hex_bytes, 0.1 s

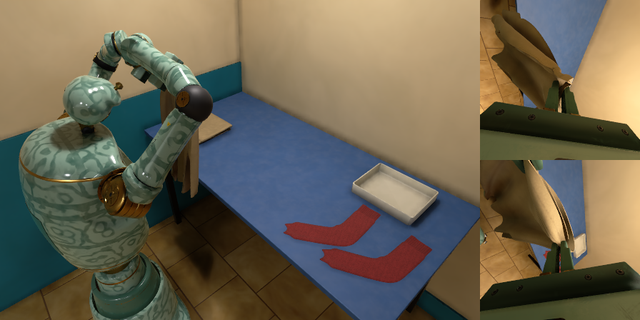R -197 451 1001, 52 77 37, 58 -64 51, 5. L -280 469 1101, 62 75 22, 59 -64 49, 8. Base. Camera 1778, -2 61 80, 100 4 0

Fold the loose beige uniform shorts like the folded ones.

800800800800800800FFF800800800800800800F69800800800
